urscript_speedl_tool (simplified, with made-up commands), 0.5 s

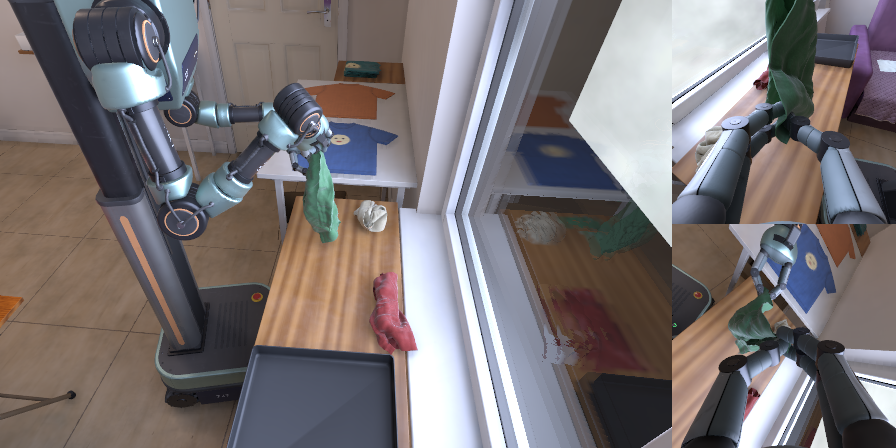R -38 479 833, 13 73 68, 64 -58 50, 0, tips 0 -1 143, 12 0 146, -12 4 147. L -68 646 963, 37 42 -83, -93 13 -34, 0, tips 0 4 145, 12 -3 147, -12 -3 147. Base. Camera 846, 1 66 75, 100 -1 0

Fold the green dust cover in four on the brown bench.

right: speedl(in_tool([-0.022, -0.031, 0.018, 0.01, -0.08, 0.55]), a=5)
right: rq_move(255)
right: set_thumb([0.000, 0.000, 0.000])
right: set_index([0.000, 0.000, 0.000])
right: set_middle([0.000, 0.000, 0.000])
left: speedl(in_tool([0.031, -0.035, -0.098, -0.02, -0.40, 0.15]), a=5)
left: rq_move(255)
left: set_thumb([0.000, 0.000, 0.000])
left: set_index([0.000, 0.000, 0.000])
left: set_middle([0.000, 0.000, 0.000])
set_base([0.000, 0.000, 0.000])
